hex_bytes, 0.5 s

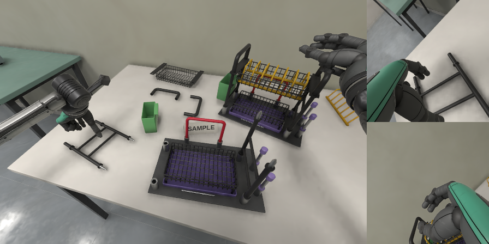R 293 124 369, -48 6 88, 86 -17 48, 25, tips 15 27 124, 23 67 125, 6 67 125, -10 40 66, -22 39 59. L -336 409 370, 7 100 -2, 88 -7 -46, 84, tips 15 3 124, 23 -96 125, 7 -96 126, -9 -40 66, -22 -39 59. Base. Head 0 34. Camera 486, 0 71 71, 100 0 0

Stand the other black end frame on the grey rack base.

800800800800800800BC280080080080080080080080080080080080080080080081D7E482B8AA7CA830206800800800800800800800800800800800800800800800800800800800800
